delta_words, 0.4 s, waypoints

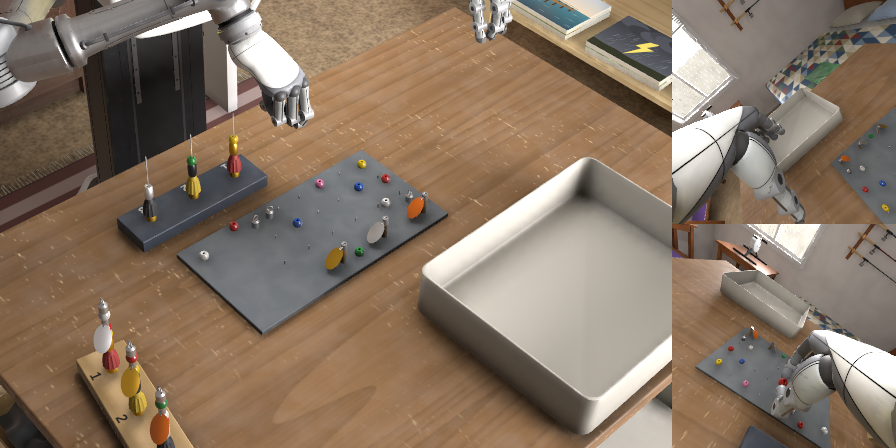R -28 1057 1321, 8 100 3, 71 -3 -71, 3, tips 17 37 122, 19 64 123, 7 48 74, -10 44 66. L 215 880 1365, 0 100 0, -56 0 83, 104, tips 9 10 133, 25 -112 135, 6 -113 135, -11 -113 131. Camera 1203, 3 69 72, 100 -5 0

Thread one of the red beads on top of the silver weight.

R left 132 up 32 near 61 cw 2 tipleft 1 close 3t500502499i500498499m500500500r500500501 L left 1 tipaway 0
